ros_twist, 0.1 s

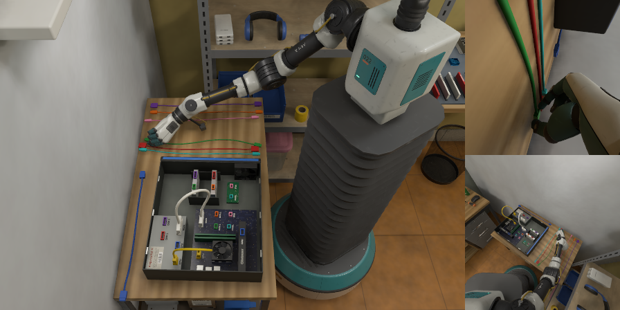R 584 -494 11, 60 -56 -58, 70 72 3, 9, tips 14 30 124, 15 64 126, 7 44 74, -10 40 66, -21 39 59. Base. Camera 810 496 1215, -31 -51 -81, -85 52 0

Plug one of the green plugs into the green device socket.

twist: {linear: {x: 0.017, y: -0.007, z: 0.006}, angular: {x: 0.00, y: 0.00, z: 0.00}}
gripper: {position: 0.010}
thumb: {thumb_x: 0.011, thumb_y: -0.007, thumb_z: 0.009}
index: {index_x: 0.000, index_y: 0.000, index_z: 0.000}
middle: {middle_x: 0.000, middle_y: 0.000, middle_z: 0.000}
ring: {ring_x: 0.000, ring_y: 0.000, ring_z: 0.000}
little: {little_x: 0.000, little_y: 0.000, little_z: 0.000}
cmd_vel: {linear: {x: 0.000, y: 0.000}, angular: {z: 0.00}}
